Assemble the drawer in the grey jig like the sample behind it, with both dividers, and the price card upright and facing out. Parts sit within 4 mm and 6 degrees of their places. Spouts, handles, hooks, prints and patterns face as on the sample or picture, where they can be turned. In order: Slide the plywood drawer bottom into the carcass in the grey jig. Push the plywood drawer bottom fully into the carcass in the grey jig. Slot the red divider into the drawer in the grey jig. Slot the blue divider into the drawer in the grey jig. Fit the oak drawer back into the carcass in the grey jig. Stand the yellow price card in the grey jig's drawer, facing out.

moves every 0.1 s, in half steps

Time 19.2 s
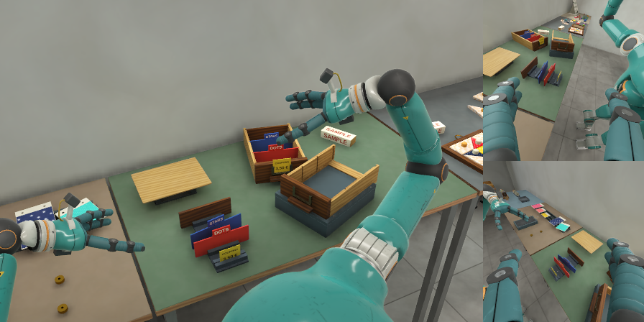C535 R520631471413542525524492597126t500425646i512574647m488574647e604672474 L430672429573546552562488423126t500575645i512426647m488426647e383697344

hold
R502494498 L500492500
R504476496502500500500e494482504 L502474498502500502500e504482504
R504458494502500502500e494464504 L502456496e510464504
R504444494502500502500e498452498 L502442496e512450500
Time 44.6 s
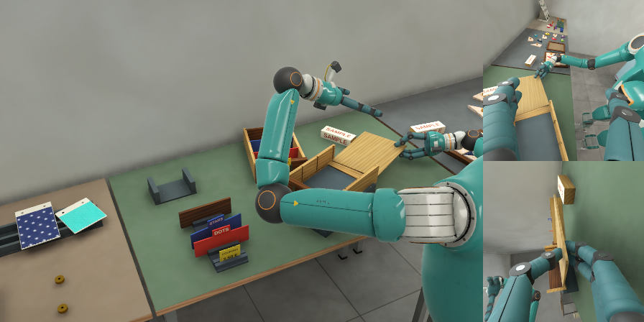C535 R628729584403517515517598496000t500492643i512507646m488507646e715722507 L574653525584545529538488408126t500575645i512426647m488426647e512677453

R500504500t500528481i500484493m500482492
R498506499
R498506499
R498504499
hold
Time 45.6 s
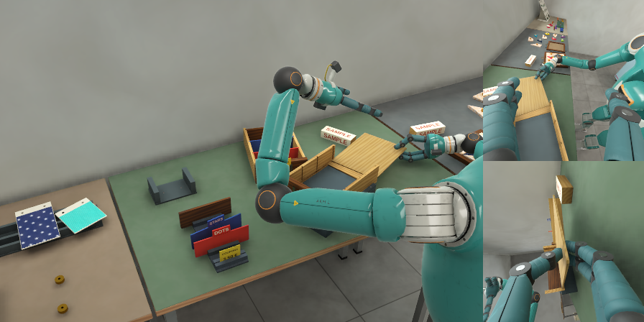C535 R628731583403517517517599496000t500492643i512507646m488507646e715723506 L574653525584545529538488408126t500575645i512426647m488426647e512677453

R497500492
R496498494
R496500494500500500500
hold
hold
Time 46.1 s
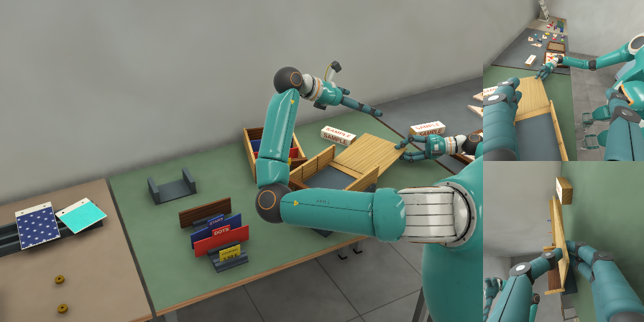C535 R628731583403517519517599496000t500492643i512507646m488507646e716724504 L574653525584545529538487408126t500575645i512426647m488426647e512677453

R495500498500498500500
R494500499
R495498502500496500500i500483492
R498496505
R499494506500498500500
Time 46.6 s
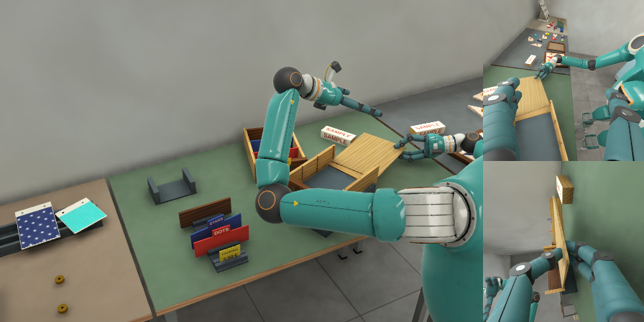C535 R627730584403517517517598497000t500492643i512507646m488507646e715723506 L574653525584545529538488408126t500575645i512426647m488426647e512677453

R502494505
R503494503
R503494503
hold
hold
hold
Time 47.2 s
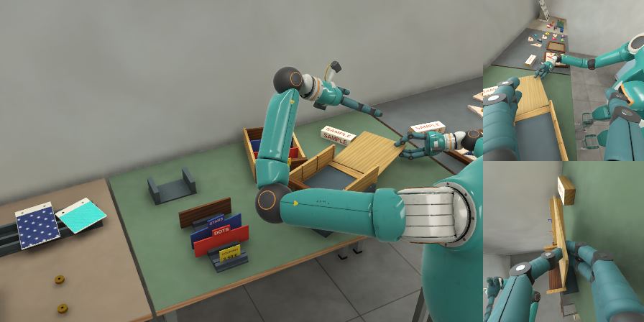C535 R628729584403518516517598497000t500492643i512507646m488507646e715722507 L574653525584545529538488408126t500575645i512426647m488426647e512677453

R498502499
R498504499
R497504497
R497502497
R497500497
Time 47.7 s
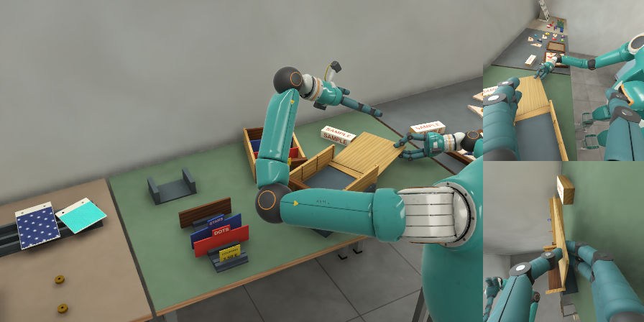C535 R627730584403518516517598497000t500492643i512507646m488507646e715723507 L574653525584545529538488408126t500575645i512426647m488426647e512677453

R497500497
R498500495
R501500494500502500500
R501500492500504500500
R502500490499506502500e503512479
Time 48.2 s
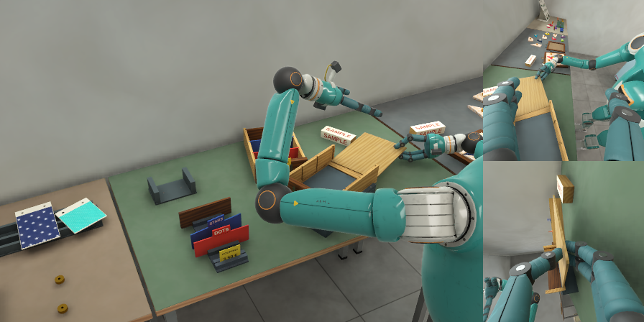C535 R627730582403518518517598496000t500492643i512507646m488507646e716723505 L574653525584545529538488408126t500575645i512426647m488426647e512677453

R503500493t500527482i500482492m500481491
R502500496
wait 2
R499500497
R498500495500502500500
R496502489500504500500
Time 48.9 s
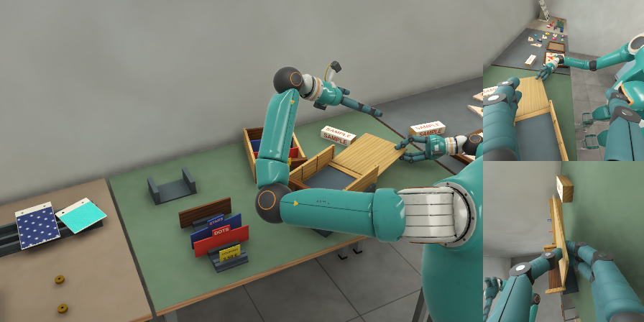C535 R627730581404517520517598496000t500492643i512506646m488507646e716725503 L574653525584545529538488408126t500575645i512426647m488426647e512677453

R494502484500504500500
R490500478500504500500
R485498476500504500500
R478500471500504500500
R473500468
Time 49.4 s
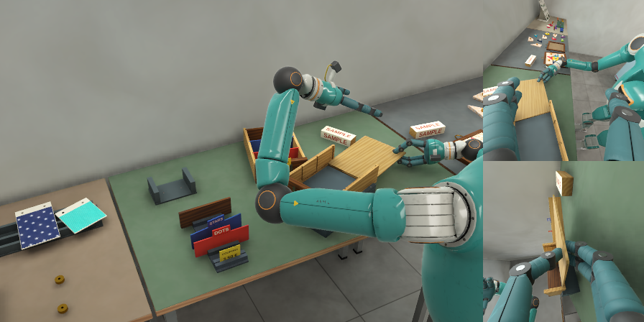C535 R624730575404518524517598495000t500492643i512506646m488507646e718727498 L574653525584545529538488408126t500575645i512426647m488426647e512677453

R468500464
R464500462
R462500463
R462500463
R461500461e482514481
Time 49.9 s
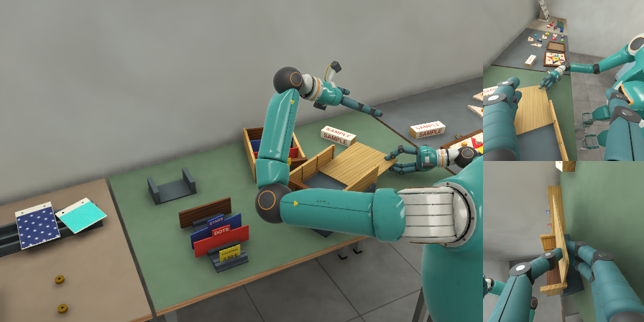C535 R615730566404518524517598495000t500492643i512506646m488507646e716730494 L574653525584545529538488408126t500575645i512426647m488426647e512677453

R461500461
R462500463
R462500463
R463500464
R465500465
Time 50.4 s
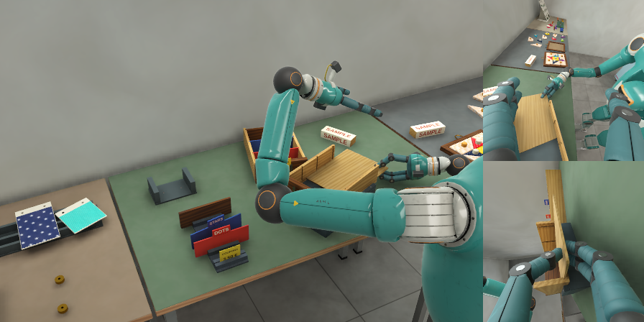C535 R603730555404518524517598495000t500492643i512506646m488507646e711733489 L574653525584545529538488408126t500575645i512426647m488426647e512677453

R474500475
R483500484t500526483i500482491
R492500492
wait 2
Rt500521488i500486493m500485493
Rt500507497i500495498m500495498
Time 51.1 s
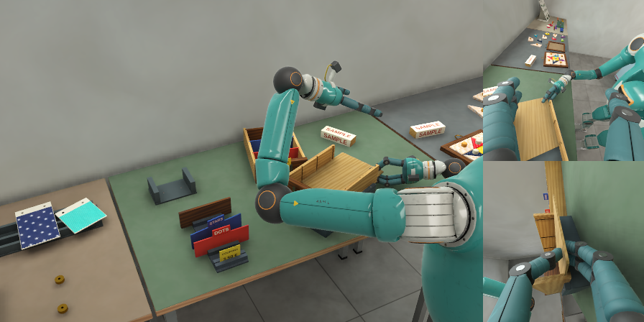C535 R599730551404518524517598495000t500491644i512507646m488507646e708734487 L574653525584545529538488408126t500575645i512426647m488426647e512677453

Rt500499500i500501500m500501500
Rt500498500i500502500m500502500
Rt500498499i500503500m500503500
Rt500497500i500504500m500504500
Rt500494501i500508500m500508500
Rt500496501m500506500
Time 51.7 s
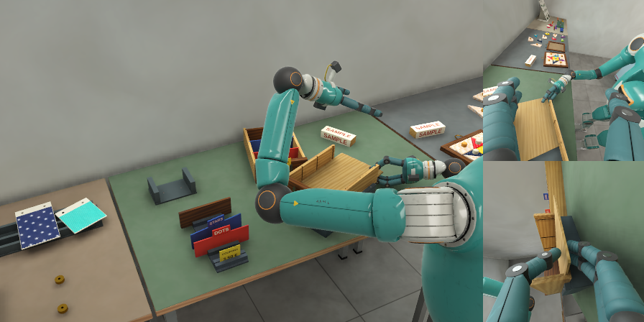C535 R599730551404517524517598495009t500487644i512512646m488513646e708734487 L574653525584545529538488408126t500575645i512426647m488426647e512677453

Rt500497501i500504500
Rt500498501m500501500
hold
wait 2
R505500498
R515500496
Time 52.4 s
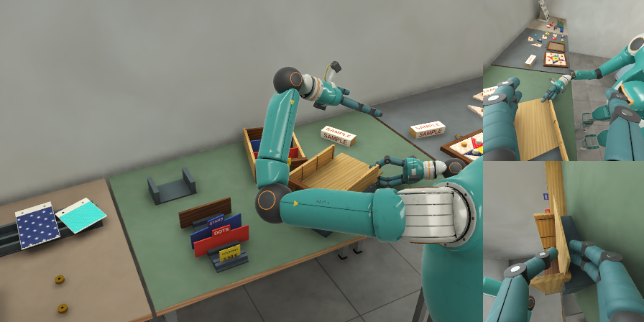C535 R600730551404517524517598495016t500483646i512516646m488516646e709734487 L574653525584545529538488408126t500575645i512426647m488426647e512677453

R527500492
R537498490
R543496491
R544494493504496500500
R536494498512492499500
